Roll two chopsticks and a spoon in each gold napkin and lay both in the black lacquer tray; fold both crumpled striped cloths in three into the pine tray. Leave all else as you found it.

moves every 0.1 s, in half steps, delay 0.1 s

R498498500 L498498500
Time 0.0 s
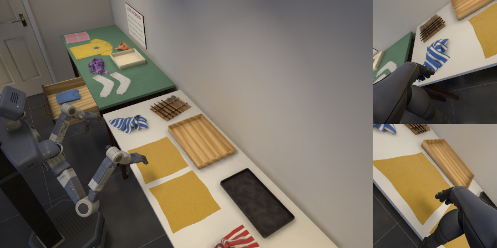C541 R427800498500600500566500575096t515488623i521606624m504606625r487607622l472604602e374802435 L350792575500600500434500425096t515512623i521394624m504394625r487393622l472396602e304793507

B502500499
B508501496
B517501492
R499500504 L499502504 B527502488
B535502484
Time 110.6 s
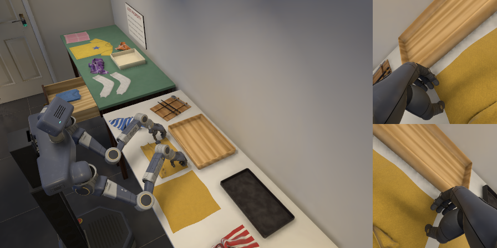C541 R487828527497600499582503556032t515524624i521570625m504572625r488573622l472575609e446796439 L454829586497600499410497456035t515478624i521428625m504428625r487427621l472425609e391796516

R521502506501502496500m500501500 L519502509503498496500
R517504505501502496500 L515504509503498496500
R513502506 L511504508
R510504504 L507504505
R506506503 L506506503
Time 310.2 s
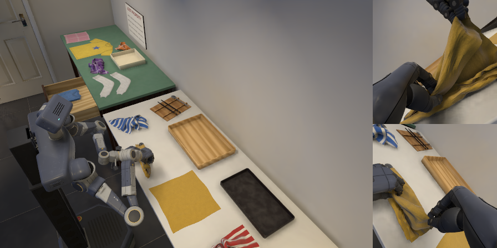C541 R440803513507599512552486584000t514538626i521549625m503547626r488547622l472549609e437795417 L426829541559577526430564469003t515463624i521446626m504444625r487448622l472444609e346811591

Lt500495500i500506499m500505500l500505500
Lt500495500i500506498m500505500l500505500
Lt500493499m500505500
Lt500495499i500504499m500500499
Lt501490497i499507498m500501499
Lt501486495i499509497m500503498
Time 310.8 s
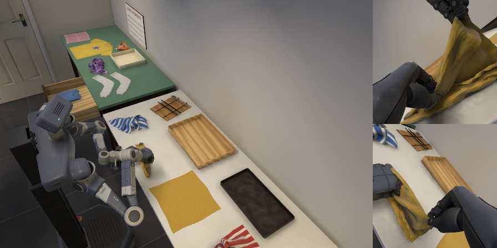C541 R440803513507599512552486584000t514538626i521549625m503547626r488547622l472549609e437795417 L426829541559577526430564469000t515461626i522449626m504450626r487453622l472451609e346811591

Lt501485494i498510496
hold
hold
Lt502485495
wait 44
L500496500500502500500t502483494i500511496m501504498
R500498500 L500490502500504502500t503478492i499513495m501505498
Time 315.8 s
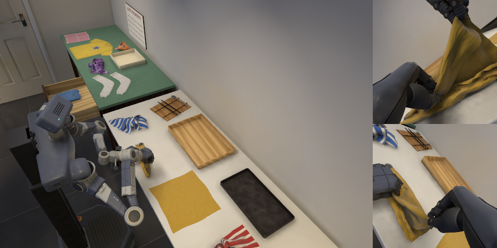C541 R440803513507599512552486584000t514538626i521549625m503547626r488547622l472549609e437795417 L426829541559577526430564469000t514461625i521449626m504450625r487453622l472451609e346811591

R504498503 L499484506497506504500
R506500503 L499478508497508504500m500505497
R508500503 L500472510497512506500t503478491i499513495
R510498504 L500468510497514508500
R511498504 L500466512496514510500
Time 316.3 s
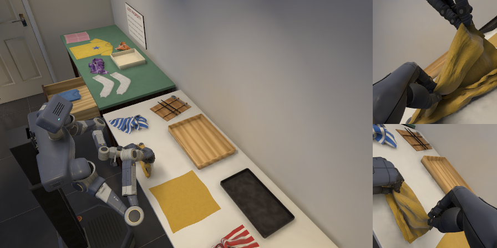C541 R442804513507599512552486584000t514538626i521549625m503547626r488547622l472549609e437795417 L427825542557579521426561473000t514461625i520449626m503450625r487453622l472451609e344807595

R511500504 L502466513498514510500
R511498506 L504466513499514508500e491456531
R513498506 L504468513499514508500
R515498507500500498500 L504472511496512510500
R515498507 L506474511496510510500
